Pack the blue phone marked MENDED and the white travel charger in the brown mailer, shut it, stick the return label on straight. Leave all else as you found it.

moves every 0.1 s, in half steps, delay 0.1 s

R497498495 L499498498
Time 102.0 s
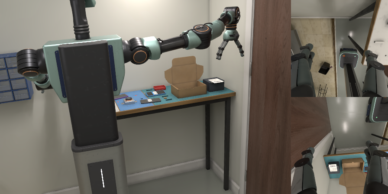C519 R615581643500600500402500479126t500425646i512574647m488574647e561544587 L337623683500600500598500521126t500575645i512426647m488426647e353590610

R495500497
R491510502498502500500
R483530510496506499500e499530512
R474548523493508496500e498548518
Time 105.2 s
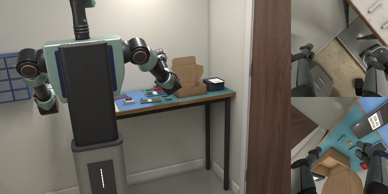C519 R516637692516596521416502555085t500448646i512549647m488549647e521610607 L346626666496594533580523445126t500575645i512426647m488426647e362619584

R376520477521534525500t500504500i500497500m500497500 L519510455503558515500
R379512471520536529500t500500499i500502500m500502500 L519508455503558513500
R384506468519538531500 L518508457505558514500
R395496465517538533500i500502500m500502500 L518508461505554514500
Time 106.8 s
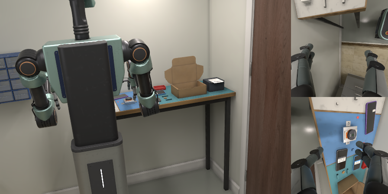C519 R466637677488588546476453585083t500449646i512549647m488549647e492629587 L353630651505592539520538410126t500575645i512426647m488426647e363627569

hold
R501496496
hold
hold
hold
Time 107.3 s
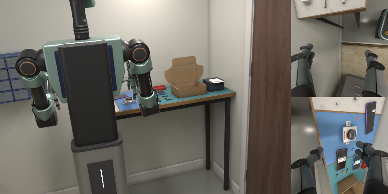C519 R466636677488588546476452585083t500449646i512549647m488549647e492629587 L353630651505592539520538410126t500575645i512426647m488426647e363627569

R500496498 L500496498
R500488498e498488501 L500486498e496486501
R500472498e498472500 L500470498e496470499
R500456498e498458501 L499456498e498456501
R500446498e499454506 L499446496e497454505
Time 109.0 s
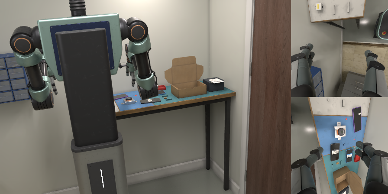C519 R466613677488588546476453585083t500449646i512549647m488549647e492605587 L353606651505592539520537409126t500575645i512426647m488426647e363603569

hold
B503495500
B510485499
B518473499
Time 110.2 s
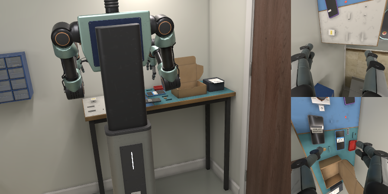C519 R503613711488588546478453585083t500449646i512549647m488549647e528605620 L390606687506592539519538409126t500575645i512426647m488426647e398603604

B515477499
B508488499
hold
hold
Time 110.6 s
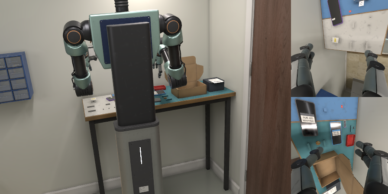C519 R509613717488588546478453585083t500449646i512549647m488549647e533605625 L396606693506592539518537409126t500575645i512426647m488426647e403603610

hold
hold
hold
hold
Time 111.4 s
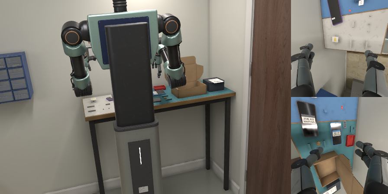C519 R508613716488588546478452585083t500449646i512549647m488549647e533605625 L395606693506592539518538409126t500575645i512426647m488426647e404603610

R501508504 Lt500494500i500506500m500506500
R499520512498500500500 Lt500488500i500512500m500512500
R496540524496500499500 Lt500488500i500512500m500512500
R496556534494500499500 Lt500490500i500511500m500511500
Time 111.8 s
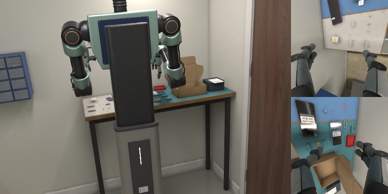C519 R508617719489589545478454586083t500449646i512549647m488549647e532605626 L395606693506592539518538409111t500565646i512437647m488437647e404603610

R494574544490500498500 Lt500493500i500511500m500511500
R494582550488500497500 Lt500495500i500511500m500511500
R493582548482500496500 Lt500495500i500511500m500511500
R494576542479500495500 Lt500494500i500511500m500511500
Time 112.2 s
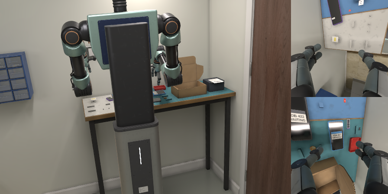C519 R507634729491593536477463590083t500449646i512549647m488549647e528603633 L395606693506592539518538409092t500557646i512449647m488449647e404603610

R494562534475502494500 Lt500493500i500511500m500511500
R494554525473500493500 Lt500492500i500511500m500511500
R495542519475500492500 Lt500491500i500510500m500510500
R497532512483500494500 Lt500491500i500505500m500505500
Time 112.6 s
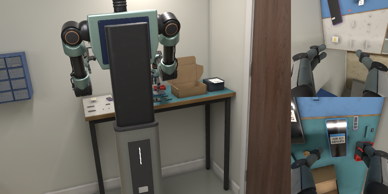C519 R506647735495598517476482595083t500449646i512549647m488549647e522597646 L395606693506592539518538409071t500549646i512461647m488461647e404603610

R499520506492500498500 Lt500491500i500504500m500504500
R500512502498500500500 Lt500491500
R500504502 Lt500500499i500504499m500504499
Lt500493499i500509499m500509499
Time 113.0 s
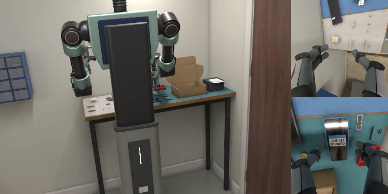C519 R506650736497599514475486596083t500449646i512549647m488549647e521594649 L395606693506592539518538409057t500539646i512465647m488465647e404603610

Lt500498500i500502500m500502500
Lt500490499i500505500m500505500
Lt500499500i500495500m500495500
Li500496500m500496500
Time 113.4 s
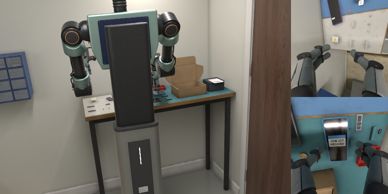C519 R506650736497599514475486596083t500449646i512549647m488549647e521594649 L395606693506592539518538409047t500534645i512470646m488470646e404603610

L501496496
hold
hold
hold
R497504497
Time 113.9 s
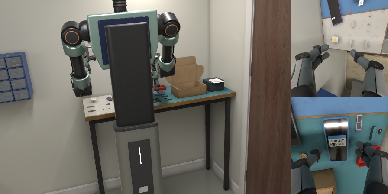C519 R506650736496599514475486596083t500449646i512549647m488549647e521594649 L395606692506592539518538409053t500536645i512466646m488466646e404603610

R494514499500498502500
R494526501
R498530501
R498524501502500500500
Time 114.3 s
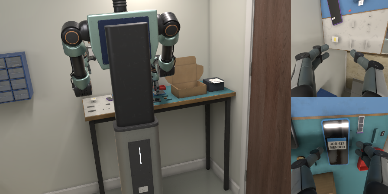C519 R505655737496599513475486596083t500449646i512549647m488549647e520594650 L395606692506592539518538409053t500536645i512465646m488465646e404603610

R498514500
R500506498
Rt500502500 L500498498
hold
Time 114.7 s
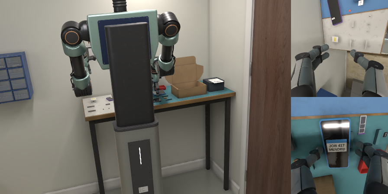C519 R504656737496599514475486596084t500448645i512549647m488549647e520594651 L395606692506592539518538409053t500536645i512465646m488465646e404603610

R500506498t500506500i500496500m500496500
Rt500513500i500488500m500488500
Ri500488500m500488500
Rt500512501i500488500m500488500
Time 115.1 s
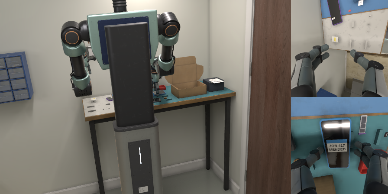C519 R505657737496599513475486596070t500454645i512541647m488541647e520593651 L395606692506592539518538409053t500536645i512465646m488465646e404603610

Rt500500501i500499500m500499500
Rt500502501i500499500m500499500
Rt500507499i500496499m500496499
Rt500510499i500494499m500494499
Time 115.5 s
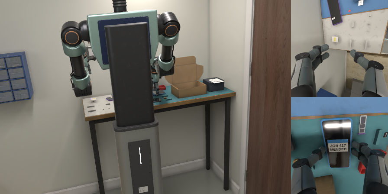C519 R504657737496599513475486596064t500457645i512538646m488538646e520593651 L395606692506592539518538409053t500536645i512465646m488465646e404603610

hold
Rt500512499i500490499m500490499
hold
Rt500512499
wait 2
R500500498
R501496496
R501484496
R502468492
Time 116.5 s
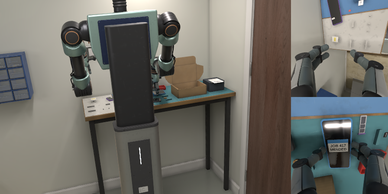C519 R504657737496599514475486596063t500457645i512537646m488537646e520594650 L395606693506592539518538409053t500536645i512465646m488465646e404603610

R501450488508500502500
R496440481512500503500t500510499i500493499m500493499
R481430475516500504500t500498501i500504501m500504501
R470428472514500503500
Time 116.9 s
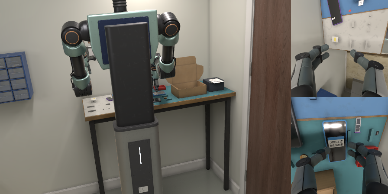C519 R504646734494598520475480595039t500471644i512527645m488527645e521598644 L395606692506592539518538409053t500536645i512465646m488465646e404603610

R476454480
Rt500498501
R498500500500500500500
R502498500
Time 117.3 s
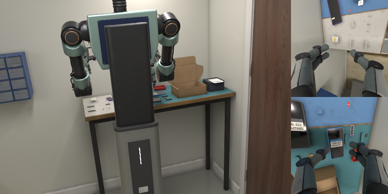C519 R500638731493597524475475594050t500466645i512532646m488533646e519599641 L395606692506592539518538409053t500536645i512465646m488465646e404603610

hold
hold
hold
R502500499498500500500t500494500i500506500m500506500
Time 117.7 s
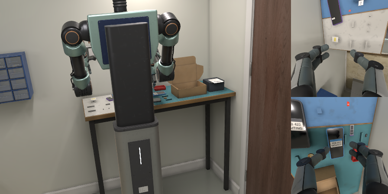C519 R500638732493597524475475594050t500466646i512533646m488533646e519599641 L395606692506592539518538409053t500536645i512465646m488465646e404603610

R506504501497500497500t500486500i500514500m500514500
R511510505493500494500t500484500i500516500m500516500
R515514508491500494500
R519516509489502493500
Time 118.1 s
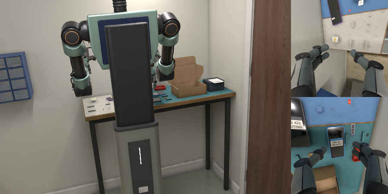C519 R501640732495597522475478594071t500455646i512543647m488543647e519598643 L395606692506592539518538409053t500536645i512465646m488465646e404603610

R519516507487502493500
R519518507487502493500
R519516507487500493500
R519516507489500493500
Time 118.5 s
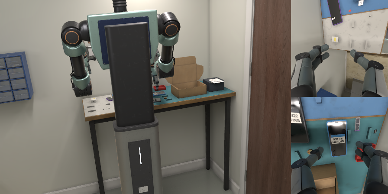C519 R505644734500599513475487596082t500450646i512549646m488549646e519595648 L395606692506592539518538409053t500536645i512465646m488465646e404603610

R519516507489500493500
R519520507489500493500
R517524506491500494500
R512530503
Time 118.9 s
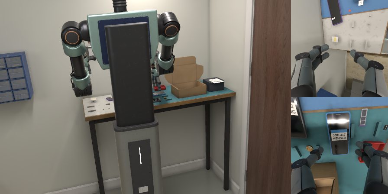C519 R510649736505600504475498597083t500450646i512549646m488549646e520590655 L395606692506592539518538409053t500536645i512465646m488465646e404603610

R508534502499502498500
R506534499
R502530499500500500500
R500520498
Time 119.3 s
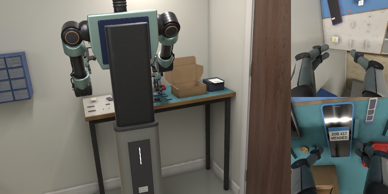C519 R511656737507600502475500597083t500450646i512549646m488549646e520588657 L395606692506592539518538409053t500536645i512465646m488465646e404603610

R500512498
hold
hold
hold
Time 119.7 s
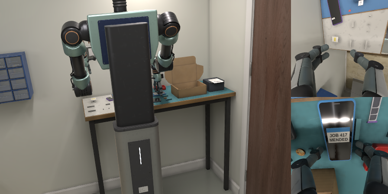C519 R511658737506600502475499597082t500450646i512549646m488549646e520588657 L395606692506592539518538409053t500536645i512465646m488465646e404603610

Rt500505500i500495501m500496500
Rt500513500i500487501m500488500
Rm500488500
Ri500488500m500488500
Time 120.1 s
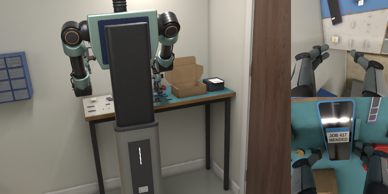C519 R511658737506600503475499597067t500458646i512544647m488541647e520588657 L395606692506592539518538409053t500536645i512465646m488465646e404603610

R502504492t500499500i500499500m500499500
Rt500503499i500500499m500496500
Rt500508499i500497500m500494500
Rt500511498i500494500m500491499
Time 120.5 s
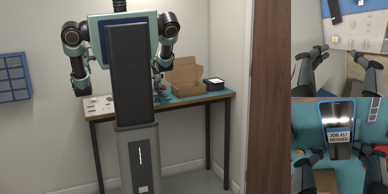C519 R511658737506600503475499597064t500460645i512542646m488541647e520588657 L395606692506592539518538409053t500536645i512465646m488465646e404603610

Ri500493500
R502502492t500511499i500491500m500488499
R503500486i500491500m500487499
R503498478t500511499
R501498471
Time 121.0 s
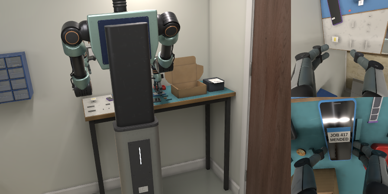C519 R512658735506600503475499597063t500460646i512541647m488540647e520590655 L395606693506592539518538409053t500536645i512465646m488465646e404603610

R493498470
R484498472
R483498477
R485500484t500509499i500495500m500491499
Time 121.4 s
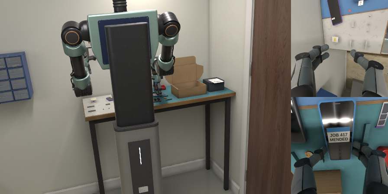C519 R509658730507600502475499597063t500460646i512540647m488540647e519594650 L395606692506592539518538409053t500536645i512465646m488465646e404603610

Rt500503500i500498500m500497500
R497498495t500499500i500501500m500501500
Rt500498500i500502500m500502500
Rt500497500i500504500m500503500
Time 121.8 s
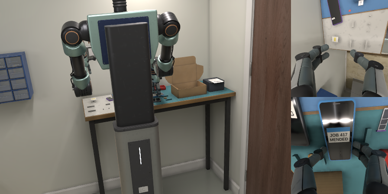C519 R508658729507600502475500597067t500458646i512542647m488542647e518594649 L395606692506592539518538409053t500536645i512465646m488465646e404603610

Rt500496500i500505500m500504500
Rt500493500i500508500m500507500
Ri500509500m500505500
Ri500508500
hold
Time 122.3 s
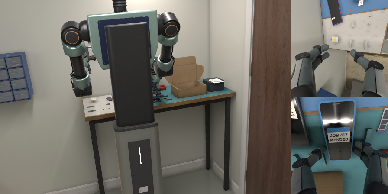C519 R508658729507600502475500597080t500452646i512549647m488547647e518594650 L395606692506592539518538409053t500536645i512465646m488465646e404603610

hold
R497490497
R493482496500500502500i500500499
R483478494499500506500i500497500
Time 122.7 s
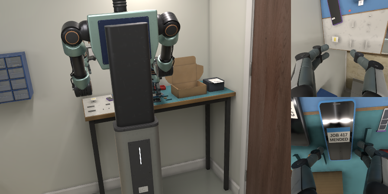C519 R508657729506600502475500597082t500451646i512553647m488547647e518594649 L395606692506592539518538409053t500536645i512465646m488465646e404603610

R476478490498500508500i500496500
R474482490498500508500
R480488491499500506500
R489494495499500504500
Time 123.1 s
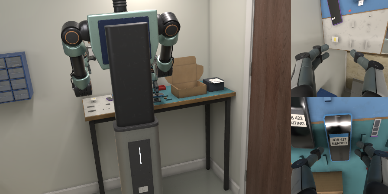C519 R503653728501600501475500597081t500451646i512549647m488547647e517594649 L395606692506592539518538409053t500536645i512465646m488465646e404603610

Ri500499500
hold
hold
R499502498t500499500i500501500m500502500
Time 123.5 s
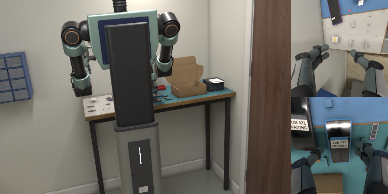C519 R502653728500600500475500597080t500451646i512549647m488547647e517594649 L395606692506592539518538409053t500536645i512465646m488465646e404603610

R497508495
R495520495
R497528495
R499524498
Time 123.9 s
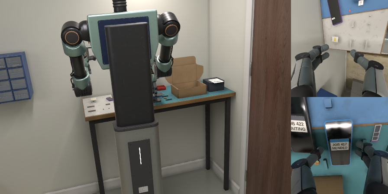C519 R501657727500600500475500597082t500450646i512549647m488549647e516594649 L395606692506592539518538409053t500536645i512465646m488465646e404603610

R500514498
R500506498
R501506496
Rt500499500m500502500
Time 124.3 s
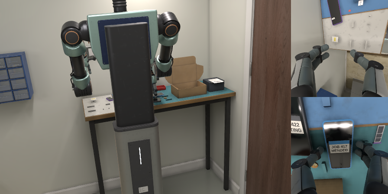C519 R501658727500600501475499597082t500450646i512549646m488548647e516594649 L395606692506592539518538409053t500536645i512465646m488465646e404603610

Rt500504500i500496500m500496500
Rt500512500i500488500m500488500
R501506496
Rt500511500i500488500m500488500
Rt500508500i500495500m500495500
